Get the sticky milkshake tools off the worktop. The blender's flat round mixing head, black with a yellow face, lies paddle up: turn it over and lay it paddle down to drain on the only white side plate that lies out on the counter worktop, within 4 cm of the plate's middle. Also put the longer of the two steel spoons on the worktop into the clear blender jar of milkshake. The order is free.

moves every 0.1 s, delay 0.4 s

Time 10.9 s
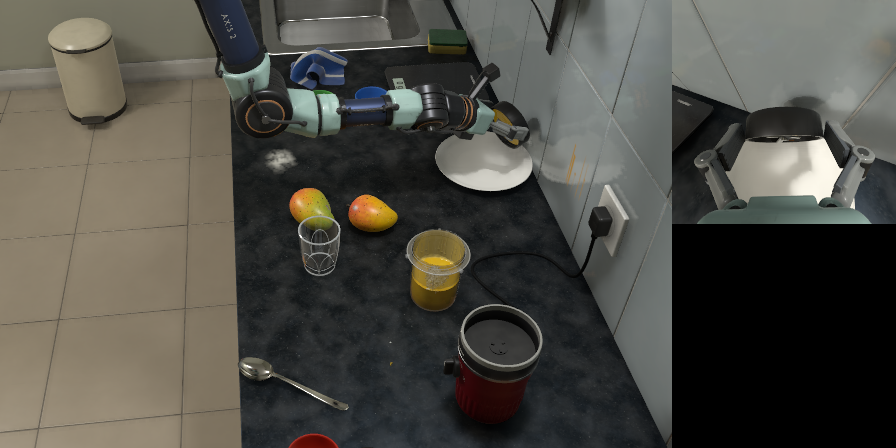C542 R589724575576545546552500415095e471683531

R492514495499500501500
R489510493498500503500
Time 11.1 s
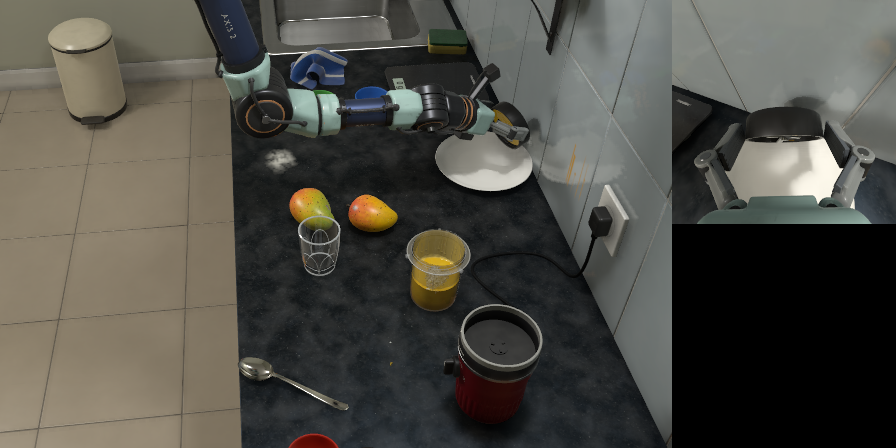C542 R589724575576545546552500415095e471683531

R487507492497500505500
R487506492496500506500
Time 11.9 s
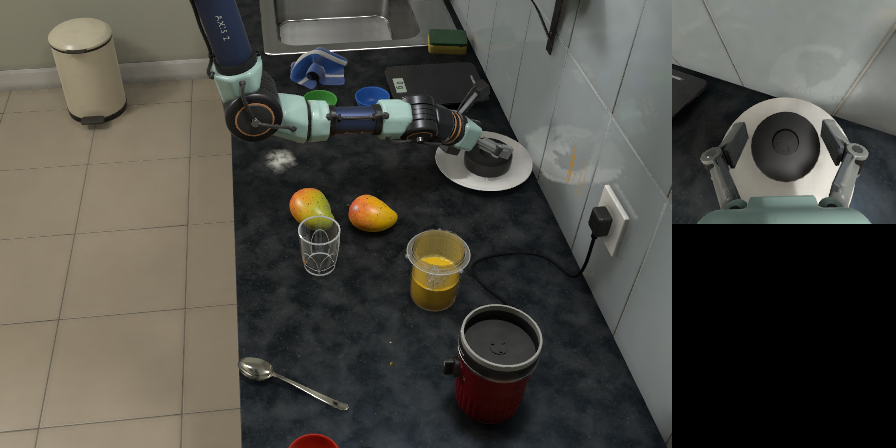C542 R582733571572554544552500415090e467684530

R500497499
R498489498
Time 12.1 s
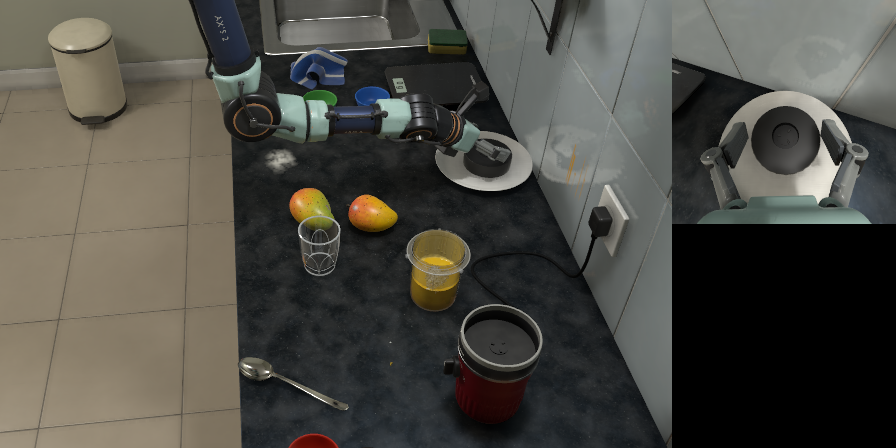C542 R581734570571556543552500415090e466684530

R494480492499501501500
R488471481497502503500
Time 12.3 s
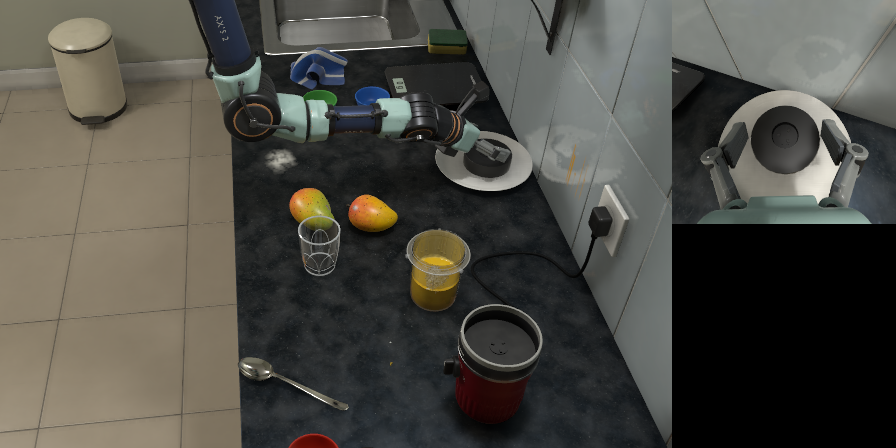C542 R581734570570557543552500415090e466684530

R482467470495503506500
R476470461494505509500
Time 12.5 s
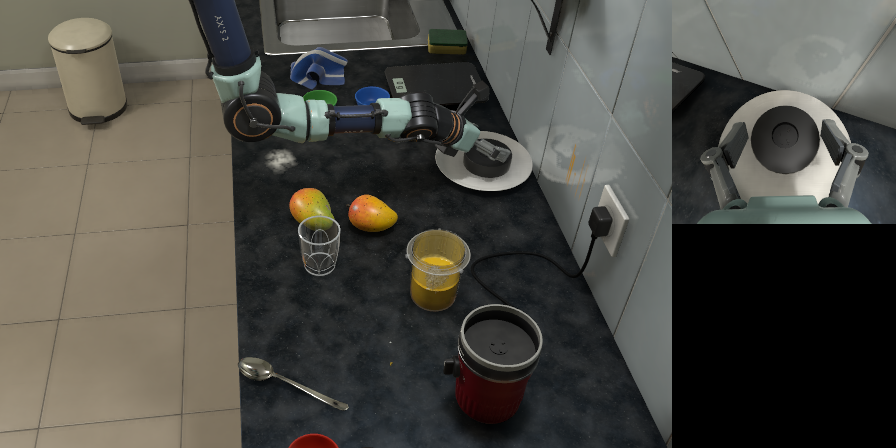C542 R581734570570557543552500415090e466684530

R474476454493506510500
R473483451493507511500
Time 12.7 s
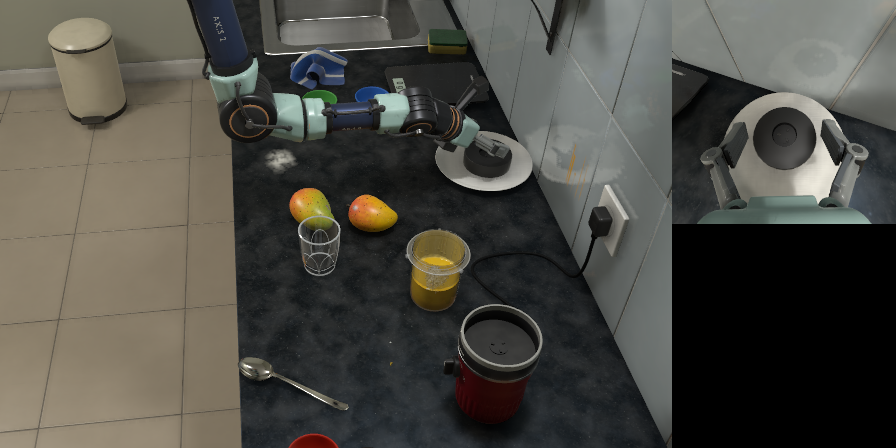C542 R579729568570558542551499414090e464685529

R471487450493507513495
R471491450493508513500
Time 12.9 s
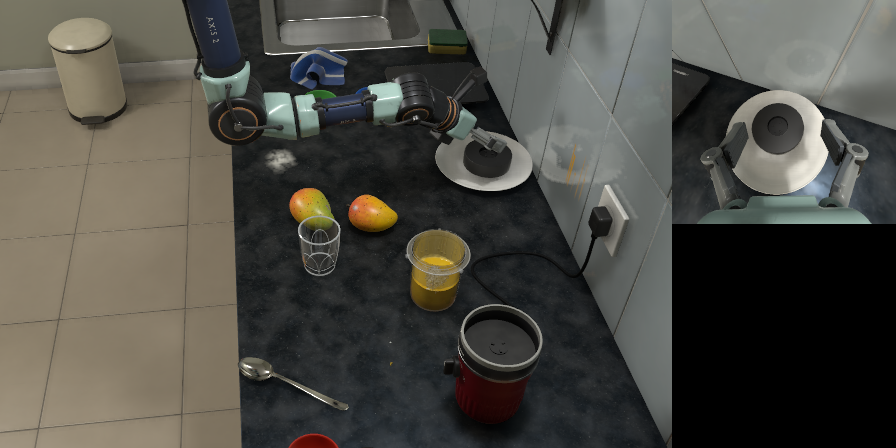C542 R575722562569562538550498413090e460685528

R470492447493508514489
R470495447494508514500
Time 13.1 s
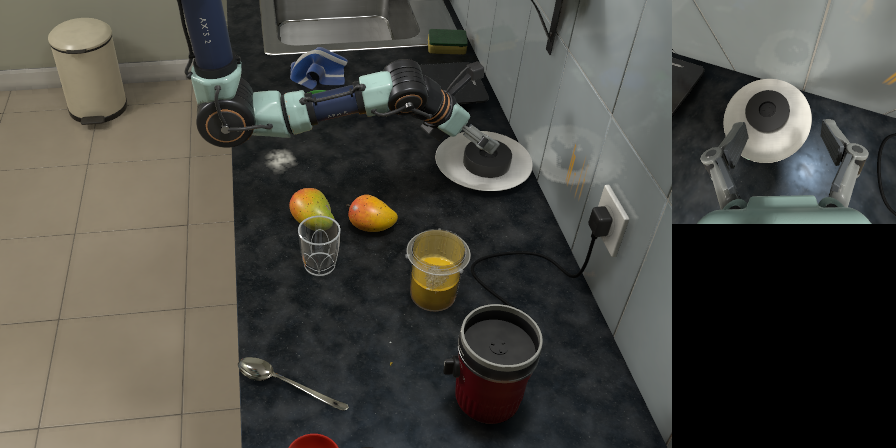C542 R570716552565569532546497411090e456685527

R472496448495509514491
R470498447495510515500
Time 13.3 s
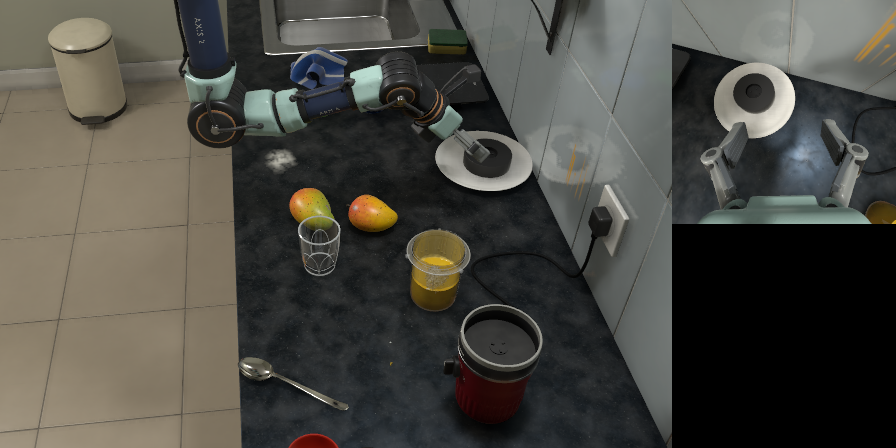C542 R563713541560576525541497409089e453685527

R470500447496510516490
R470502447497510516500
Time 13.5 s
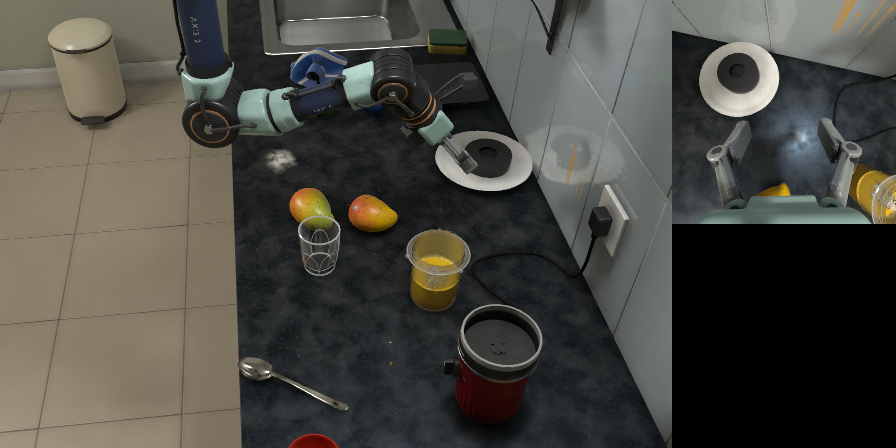C542 R556711529554582518536496407080e452685527

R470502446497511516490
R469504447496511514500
